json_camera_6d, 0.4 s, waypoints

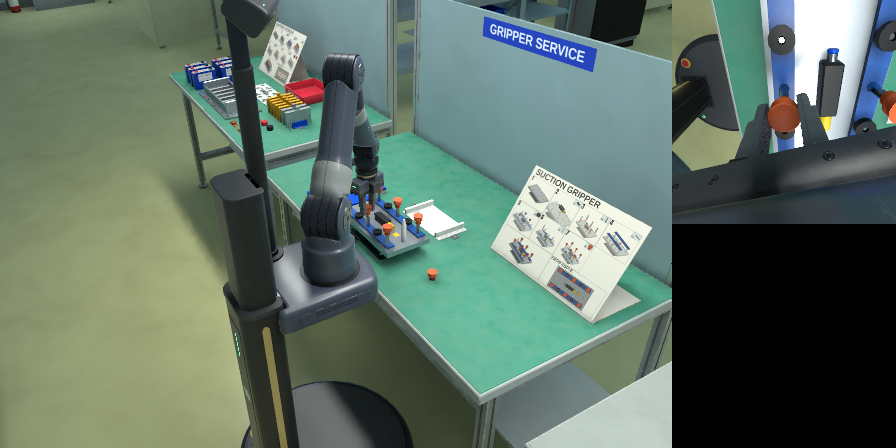R 102 -49 1926, 5 84 54, 73 -40 56, 29. Base. Camera 1140, -5 -84 -54
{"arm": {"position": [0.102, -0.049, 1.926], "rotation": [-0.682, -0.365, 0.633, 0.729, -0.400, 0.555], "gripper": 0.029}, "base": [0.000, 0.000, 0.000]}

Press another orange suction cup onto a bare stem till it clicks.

{"arm": {"position": [0.103, -0.033, 1.934], "rotation": [-0.682, -0.366, 0.633, 0.729, -0.400, 0.555], "gripper": 0.000}, "base": [0.000, 0.000, 0.000]}
